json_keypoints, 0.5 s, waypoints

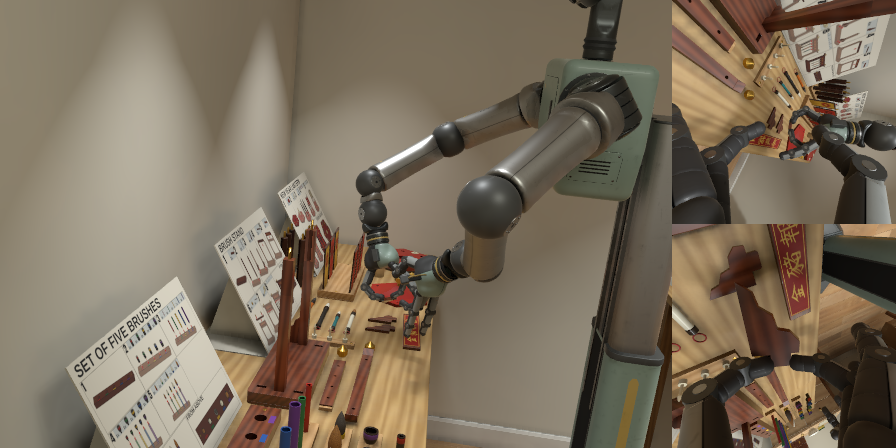R 439 -135 112, -31 35 -88, -93 8 36, 14, tips 0 -19 129, 23 77 146, 0 13 130, -23 80 144. L 402 47 208, 57 -57 -59, 36 -47 81, 51, tips 0 40 145, 23 -103 129, 0 -28 147, -23 -102 129. Base. Camera 344 1559 743, 14 -96 -25, -98 -17 9
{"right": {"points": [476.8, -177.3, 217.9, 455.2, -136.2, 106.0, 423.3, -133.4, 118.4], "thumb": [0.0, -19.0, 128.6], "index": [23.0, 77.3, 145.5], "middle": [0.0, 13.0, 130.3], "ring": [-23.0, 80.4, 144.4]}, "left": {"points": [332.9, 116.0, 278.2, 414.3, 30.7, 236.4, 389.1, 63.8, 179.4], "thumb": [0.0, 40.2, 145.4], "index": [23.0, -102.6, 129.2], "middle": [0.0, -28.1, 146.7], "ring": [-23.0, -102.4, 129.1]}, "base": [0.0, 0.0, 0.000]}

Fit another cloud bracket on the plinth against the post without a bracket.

{"right": {"points": [489.7, -194.1, 227.8, 444.8, -140.3, 129.9, 434.4, -129.1, 142.8], "thumb": [0.0, -12.6, 126.0], "index": [23.0, 77.3, 145.6], "middle": [0.0, 2.4, 124.9], "ring": [-23.0, 80.0, 144.6]}, "left": {"points": [332.9, 116.3, 277.7, 410.5, 36.0, 227.4, 393.0, 58.9, 187.7], "thumb": [0.0, 28.9, 144.2], "index": [23.0, -101.6, 130.2], "middle": [0.0, -20.5, 145.1], "ring": [-23.0, -101.0, 130.5]}}
